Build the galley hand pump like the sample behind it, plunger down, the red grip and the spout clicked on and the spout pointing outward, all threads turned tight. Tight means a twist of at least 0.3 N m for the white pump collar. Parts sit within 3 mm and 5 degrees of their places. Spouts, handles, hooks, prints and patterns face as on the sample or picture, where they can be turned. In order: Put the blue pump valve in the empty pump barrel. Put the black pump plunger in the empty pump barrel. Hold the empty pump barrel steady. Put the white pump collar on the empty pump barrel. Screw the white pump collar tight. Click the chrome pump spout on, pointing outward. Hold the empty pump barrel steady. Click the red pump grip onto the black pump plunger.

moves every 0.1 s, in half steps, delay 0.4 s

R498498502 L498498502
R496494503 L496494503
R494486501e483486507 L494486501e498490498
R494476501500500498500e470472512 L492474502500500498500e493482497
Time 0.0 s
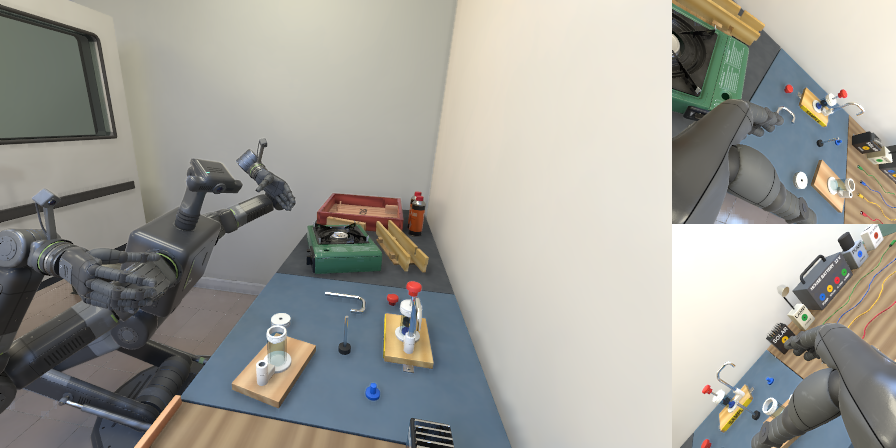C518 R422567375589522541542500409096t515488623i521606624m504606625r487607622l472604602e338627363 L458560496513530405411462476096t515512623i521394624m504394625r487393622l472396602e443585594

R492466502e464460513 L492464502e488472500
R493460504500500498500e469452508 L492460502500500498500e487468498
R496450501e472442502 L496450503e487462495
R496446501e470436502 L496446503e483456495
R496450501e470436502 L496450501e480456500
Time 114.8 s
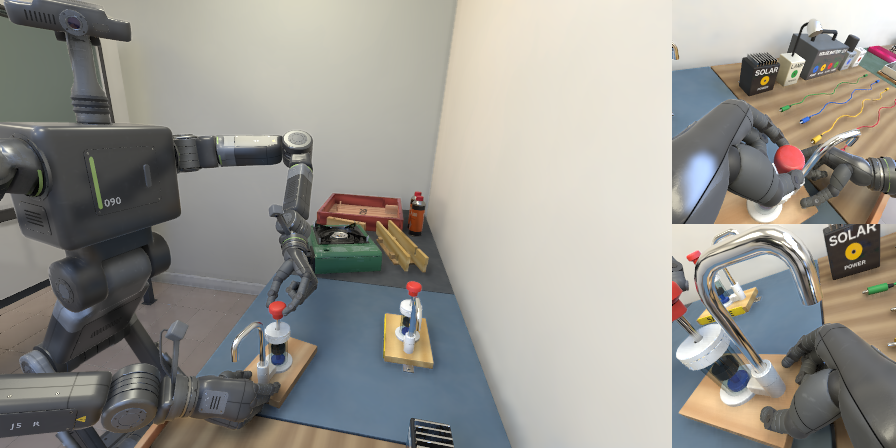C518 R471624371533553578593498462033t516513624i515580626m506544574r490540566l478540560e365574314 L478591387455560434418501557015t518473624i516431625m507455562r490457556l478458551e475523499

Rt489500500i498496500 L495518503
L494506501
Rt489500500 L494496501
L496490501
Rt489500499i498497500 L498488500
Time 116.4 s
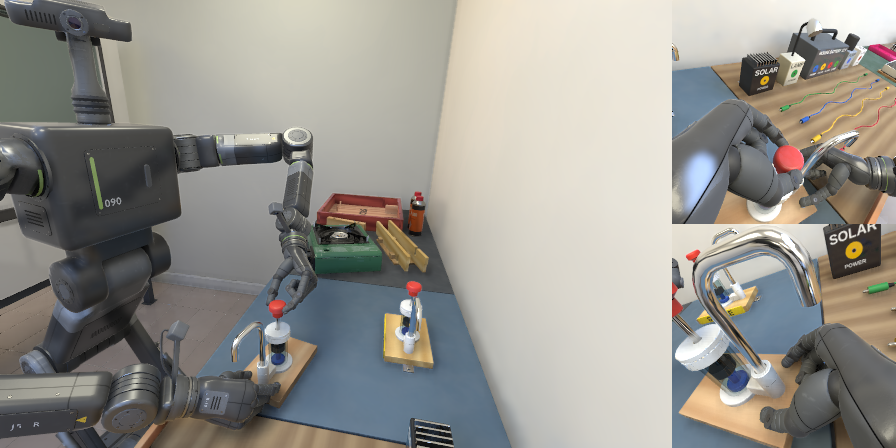C518 R471624371532553579593499463034t516513625i515580625m506544574r490540566l478540560e365574314 L477590387455560434418500557014t517472624i515431625m507455562r490457556l478458551e475520498

hold
L500502500t503478492i503523493
Lt499500500i500501500
L500500500t500501500i500499500
Lt500501500i500498500
L502500500500500500500t500501500i500498500
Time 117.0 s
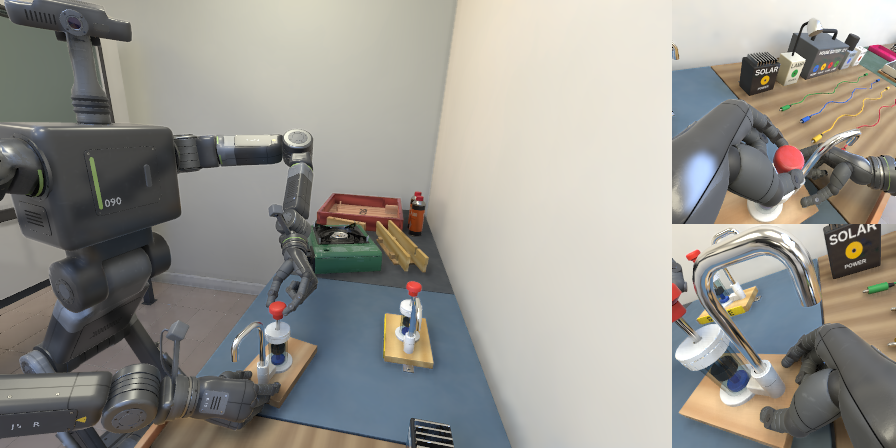C518 R471624371532553579593499463033t516513625i515580625m506544574r490540566l478540560e365574314 L477591387455560434418501557014t518472624i515431625m507455562r490457556l478458551e475522498

L504498501t500502500i500498500
Ri498500500 L508490509t499511500i500491500m500501504r500502504l500501503
R492520502 L513482516t499515500i501486500m500501506r500501503
R492514502 L518470527t498518500i500482500r500502507l501502506
R492506500 L521462535i501488500m500500506r500500504
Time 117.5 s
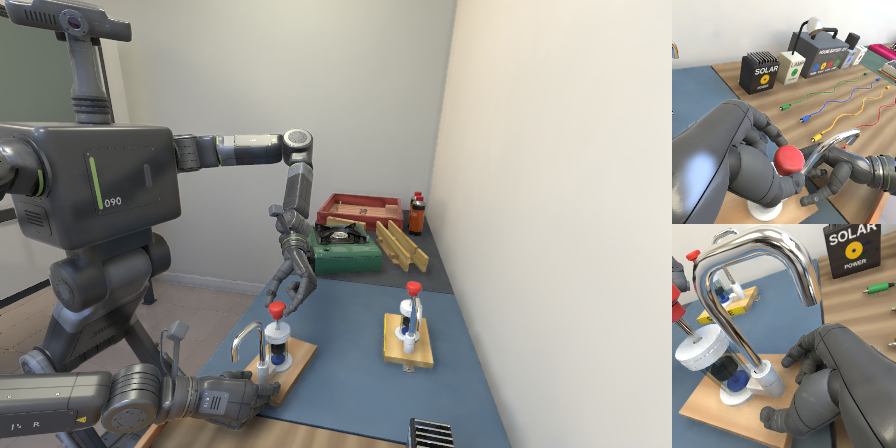C518 R471624371532553578593499463033t516513625i515580625m506544574r490540566l478540560e365574314 L477591387455560434418501557019t517476624i514428625m507455562r490457556l478458551e475521498

R490498490t490500498 L518456547i500496500m500500506r500500504l500500503
R485490478 L511450557r500500502l500500502
R480484463i500499500 L503444567r500500502l500500502
R472480453t495498500i501500500 L494438575
R463470448t501499501i502500500 L491440575m500500501r500500502
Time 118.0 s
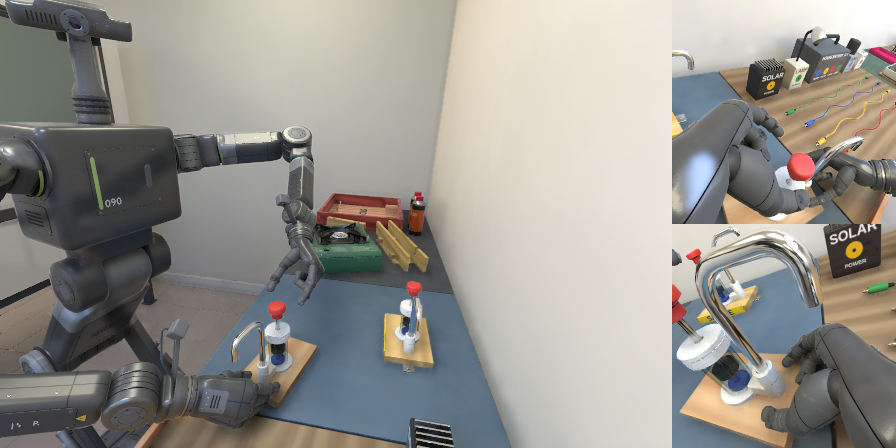C518 R470623371532554578593500463033t515514625i514581626m506544574r490540566l478540560e364574314 L481585393455560434418501557047t515495624i515409625m507456570r490459562l479461557e474519504

R453460448t506499502 L492444571r500501501e451492581
R442450454t508501501 L494456554r500501501e460504563
R435442460 L495470538r500501501e472512542
R434440464 L495484517
R438444467t501500500
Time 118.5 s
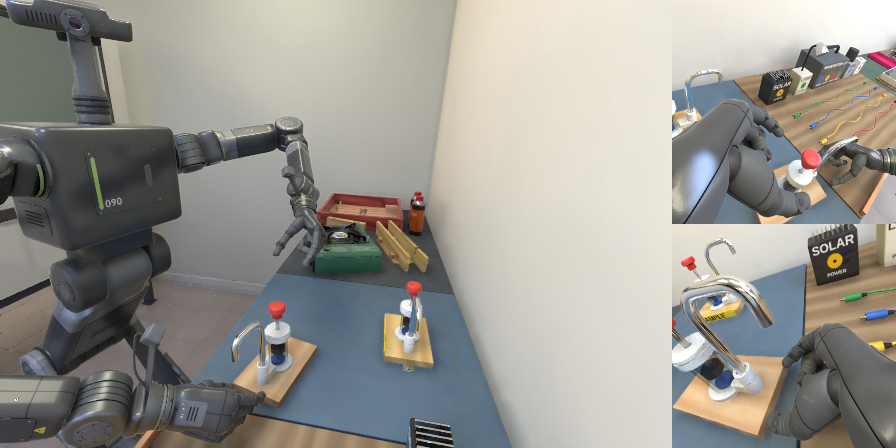C518 R464619360531555578593500463034t508513624i515580626m506544574r490540566l478540560e363561306 L482571410455560434418501557048t515496624i515410625m507456574r490459565l478461559e465512523

R453458477 L500500500
R469472486
R485486495
hold
hold
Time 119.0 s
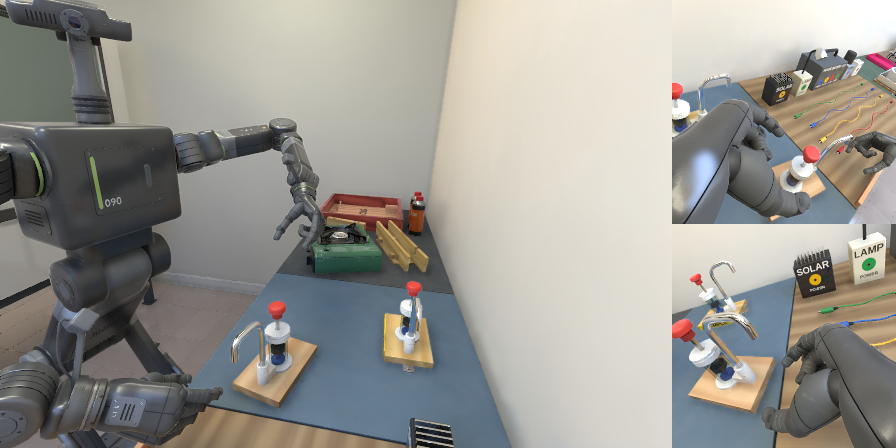C518 R449605350532555578593500462033t515514624i515580626m506544574r490540566l478540560e352540299 L481566417455560434418501557048t515496624i515410625m507456574r490460566l478461559e459513532

hold
R500498500
hold
L498498502
hold
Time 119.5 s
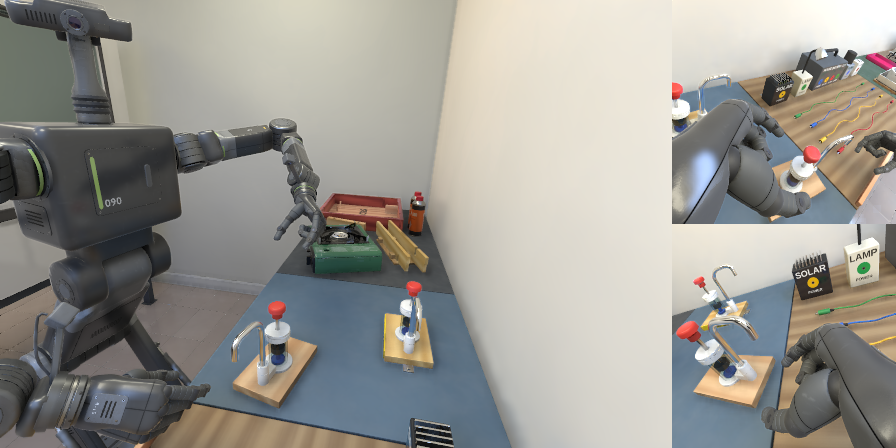C518 R446603349531554578593500463033t515514624i515580626m506544574r490540566l478540560e348535298 L481566417455560434418500557048t515496624i515410625m507456574r490460566l478461559e459513532

hold
hold
hold
hold
hold
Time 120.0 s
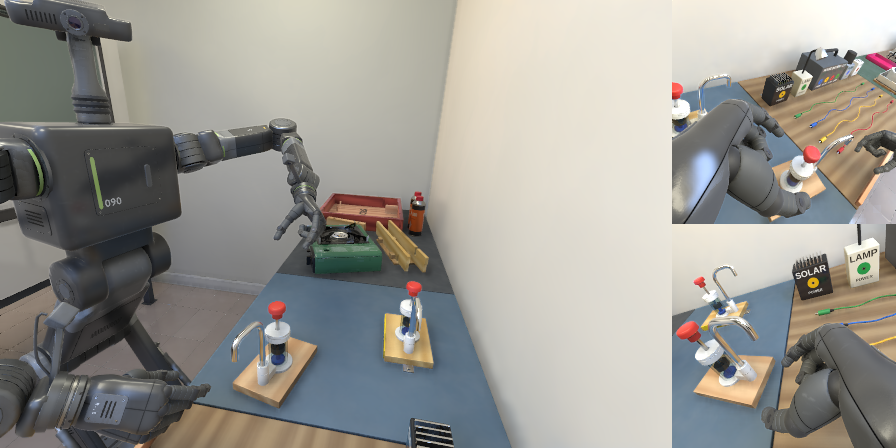C518 R446603349531554578593500463033t515514624i515580626m506544574r490540566l478540560e348534298 L481566417455560434418500557048t515496624i515410625m507456574r490460566l478461559e458513533

hold
hold
hold
hold
hold
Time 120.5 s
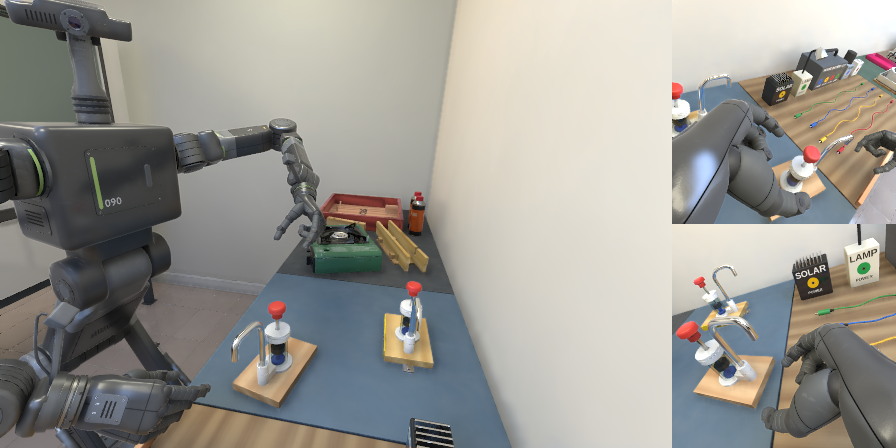C518 R446603349531555578593500463033t515514624i515580626m506544574r490540566l478540560e348534298 L481566417455560434418500557048t515496624i515410625m507456574r490460566l478461559e458513533

done
